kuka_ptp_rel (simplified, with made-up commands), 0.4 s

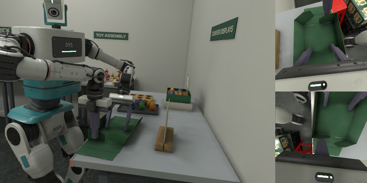R joints 82 39 -97 111 80 -81 -26, 403 -142 816, 0 0 -100, 99 16 0, 0. L joints 60 38 -81 108 71 -57 -13, 423 10 798, 9 -51 -86, -98 -18 0, 86. Torso joints 341. Base. Camera 847 -767 1200, -37 90 -24, 92 39 5

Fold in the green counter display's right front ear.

R: PTP_REL {A1 -0.64, A2 -5.70, A3 0.53, A4 1.02, A5 -0.77, A6 -1.33, A7 6.68}
L: PTP_REL {A1 0.01, A2 -0.05, A3 -0.01, A4 -0.04, A5 -0.01, A6 -0.02, A7 0.02}
